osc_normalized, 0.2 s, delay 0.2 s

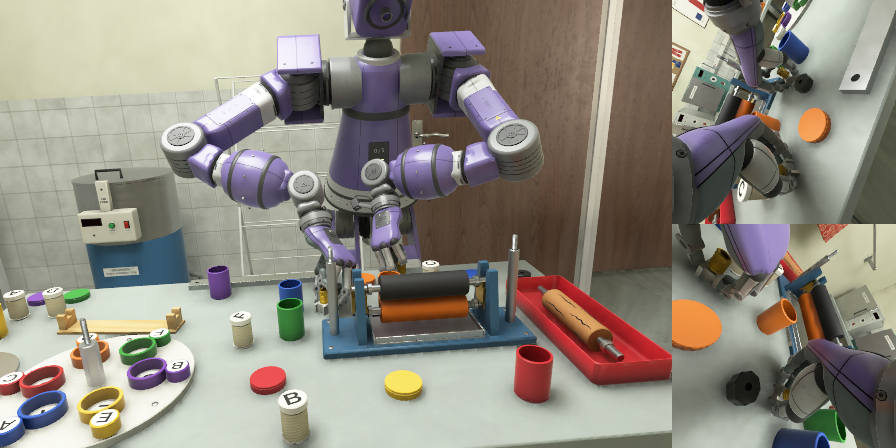R 417 -159 819, 25 -29 -92, 69 73 -4, 22, tips 15 28 125, 23 64 125, 6 65 126, -10 40 66. L 311 -3 819, 12 37 -92, -92 40 4, 22, tips 15 -29 125, 24 -66 126, 6 -65 126, -10 -41 66. Base. Camera 1190 -166 1190, -96 4 -28, 6 100 -5

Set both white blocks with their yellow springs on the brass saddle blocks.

[0.000, 0.002, 0.004, 0.000, 0.000, 0.000, 0.93, 0.015, 0.104, -0.067, -0.011, -0.055, -0.026, -0.005, -0.053, -0.028, 0.000, 0.000, -0.006, -0.001, 0.000, 0.003, 0.000, 0.000, 0.000, 0.93, 0.024, -0.184, -0.094, -0.012, 0.094, -0.035, -0.003, 0.089, -0.040, 0.000, 0.000, -0.019, 0.000, 0.000, 0.000]
